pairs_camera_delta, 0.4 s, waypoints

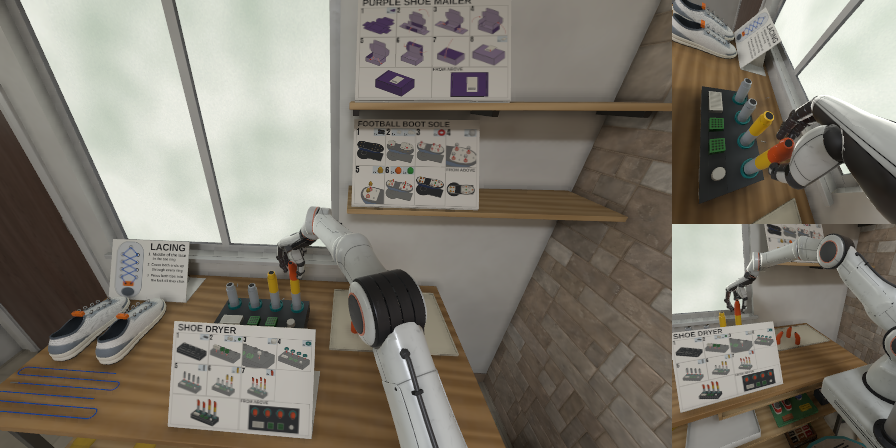R -164 179 940, 0 88 48, -73 -33 60, 47, tips 21 32 177, 34 100 178, 9 101 178, -14 59 83, -31 57 76. Base. Camera 853, 0 -89 -46

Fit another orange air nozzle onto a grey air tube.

position x=+5 y=-75 z=-77 grip=+10 thumb thumb_x=+0 thumb_y=-5 thumb_z=+0 index index_x=+0 index_y=+5 index_z=+0 middle middle_x=+0 middle_y=+5 middle_z=+0 ring ring_x=+0 ring_y=-1 ring_z=+9 little little_x=+1 little_y=-1 little_z=+8 | base forward=+0 left=+0 turn_left=+0.0
